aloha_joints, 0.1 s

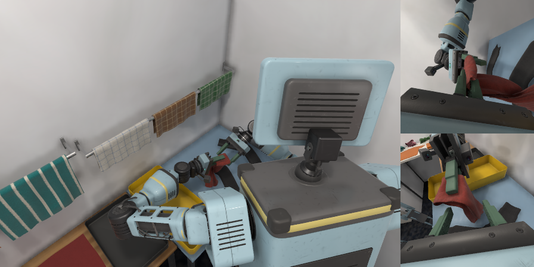R joints 63 0 -35 75 80 -90 115, 471 94 174, -32 78 -54, 92 38 0, 67. L joints 63 63 -69 116 156 -19 166, 445 117 208, 31 -94 -13, 8 17 -98, 6. Torso joints 463. Base. Camera -265 391 1099, 70 -17 -70, -21 -98 2
[1.099, 1.092, -1.201, 2.032, 2.730, -0.335, 2.899, 0.06, 1.106, -0.003, -0.610, 1.307, 1.399, -1.575, 2.011, 0.61, 0.463, 0.000, 0.000, 0.000]

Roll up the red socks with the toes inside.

[1.100, 1.092, -1.201, 2.032, 2.731, -0.335, 2.900, 0.05, 1.093, -0.034, -0.631, 1.281, 1.373, -1.542, 1.999, 0.61, 0.463, 0.000, 0.000, 0.000]
